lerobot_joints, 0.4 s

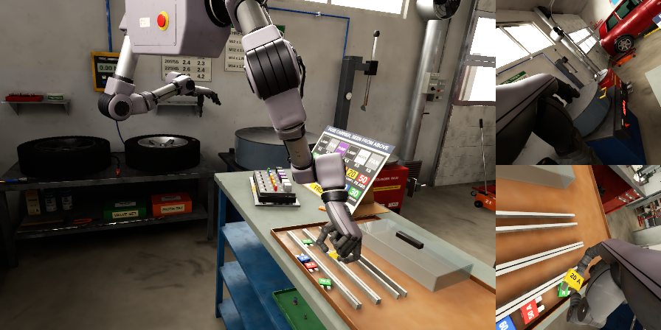R joints -54 44 98 14 -66 106, 20 -567 71, -34 22 -92, -4 -98 -22, 15, tips 15 24 109, 22 64 109, 5 45 62, -12 42 56, -28 39 52. L joints -25 5 135 0 -45 -2, 408 288 310, 47 8 -88, -88 10 -46, 96, tips 15 12 123, 26 -105 124, 5 -106 125, -16 -106 122, -40 -102 103. Torso joints 714. Base. Camera -648 -828 508, 74 60 -29, 64 -76 5
{"right_j1.pos": -53.6, "right_j2.pos": 44.0, "right_j3.pos": 97.7, "right_j4.pos": 14.2, "right_j5.pos": -66.3, "right_j6.pos": 106.0, "right_grip.pos": 15, "right_thumb_x.pos": 14.6, "right_thumb_y.pos": 24.5, "right_thumb_z.pos": 109.3, "right_index_x.pos": 22.4, "right_index_y.pos": 63.7, "right_index_z.pos": 109.0, "right_middle_x.pos": 5.0, "right_middle_y.pos": 44.8, "right_middle_z.pos": 62.4, "right_ring_x.pos": -11.7, "right_ring_y.pos": 42.3, "right_ring_z.pos": 56.2, "right_little_x.pos": -27.6, "right_little_y.pos": 39.4, "right_little_z.pos": 51.7, "left_j1.pos": -25.0, "left_j2.pos": 4.9, "left_j3.pos": 135.1, "left_j4.pos": -0.2, "left_j5.pos": -45.0, "left_j6.pos": -2.3, "left_grip.pos": 100, "left_thumb_x.pos": 15.0, "left_thumb_y.pos": 12.0, "left_thumb_z.pos": 123.1, "left_index_x.pos": 25.9, "left_index_y.pos": -105.4, "left_index_z.pos": 124.4, "left_middle_x.pos": 5.0, "left_middle_y.pos": -106.2, "left_middle_z.pos": 125.3, "left_ring_x.pos": -16.1, "left_ring_y.pos": -106.3, "left_ring_z.pos": 121.7, "left_little_x.pos": -39.7, "left_little_y.pos": -102.0, "left_little_z.pos": 103.2, "t1.pos": 713.7, "forward.pos": 0.0, "left.pos": 0.0, "turn_left.pos": 0.0}

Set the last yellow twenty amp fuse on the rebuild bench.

{"right_j1.pos": -53.4, "right_j2.pos": 44.0, "right_j3.pos": 101.4, "right_j4.pos": 13.8, "right_j5.pos": -62.8, "right_j6.pos": 91.1, "right_grip.pos": 0, "right_thumb_x.pos": 15.8, "right_thumb_y.pos": 31.6, "right_thumb_z.pos": 106.8, "right_index_x.pos": 21.5, "right_index_y.pos": 57.6, "right_index_z.pos": 106.8, "right_middle_x.pos": 5.0, "right_middle_y.pos": 44.8, "right_middle_z.pos": 62.3, "right_ring_x.pos": -11.6, "right_ring_y.pos": 42.3, "right_ring_z.pos": 56.1, "right_little_x.pos": -27.2, "right_little_y.pos": 38.7, "right_little_z.pos": 52.3, "left_j1.pos": -25.0, "left_j2.pos": 5.0, "left_j3.pos": 135.1, "left_j4.pos": -0.2, "left_j5.pos": -45.0, "left_j6.pos": -2.2, "left_grip.pos": 100, "left_thumb_x.pos": 15.0, "left_thumb_y.pos": 11.9, "left_thumb_z.pos": 123.1, "left_index_x.pos": 25.9, "left_index_y.pos": -105.4, "left_index_z.pos": 124.4, "left_middle_x.pos": 5.0, "left_middle_y.pos": -106.2, "left_middle_z.pos": 125.3, "left_ring_x.pos": -16.1, "left_ring_y.pos": -106.3, "left_ring_z.pos": 121.7, "left_little_x.pos": -39.7, "left_little_y.pos": -102.0, "left_little_z.pos": 103.2, "t1.pos": 713.7, "forward.pos": 0.0, "left.pos": 0.0, "turn_left.pos": 0.0}
